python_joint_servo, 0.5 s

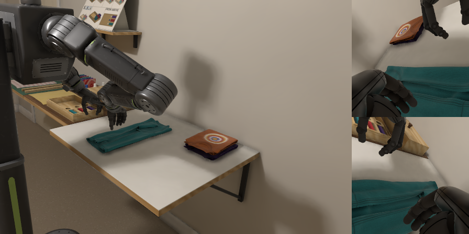R joints 43 59 -96 140 5 -56 64, 297 -97 910, 0 7 -100, 80 60 4, 31, tips 12 17 104, 18 61 106, 3 61 105, -11 62 102, -23 64 92. L joints 39 55 -91 139 6 -60 61, 303 79 911, 0 -6 -100, -80 60 -4, 32, tips 12 -17 104, 18 -61 106, 3 -62 105, -11 -62 102, -23 -63 92. Torso joints 825. Base. Camera -352 -1037 1385, 69 63 -35, 69 -72 7
right.servo_j([0.753, 1.038, -1.681, 2.446, 0.079, -0.969, 1.111])
right.gripper.move(0.031)
right.move_thumb(0.012, 0.017, 0.104)
right.move_index(0.018, 0.061, 0.106)
right.move_middle(0.003, 0.061, 0.105)
right.move_ring(-0.011, 0.062, 0.102)
right.move_little(-0.023, 0.064, 0.092)
left.servo_j([0.689, 0.959, -1.591, 2.430, 0.109, -1.048, 1.072])
left.gripper.move(0.032)
left.move_thumb(0.012, -0.017, 0.104)
left.move_index(0.018, -0.061, 0.106)
left.move_middle(0.003, -0.062, 0.105)
left.move_ring(-0.011, -0.062, 0.102)
left.move_little(-0.023, -0.063, 0.092)
torso.move(0.825)
base.move(0.000, 0.000, 0.000)

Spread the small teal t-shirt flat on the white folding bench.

right.servo_j([0.479, 0.876, -1.655, 2.326, -0.283, -1.193, 1.492])
left.servo_j([0.432, 0.842, -1.576, 2.306, -0.255, -1.193, 1.430])
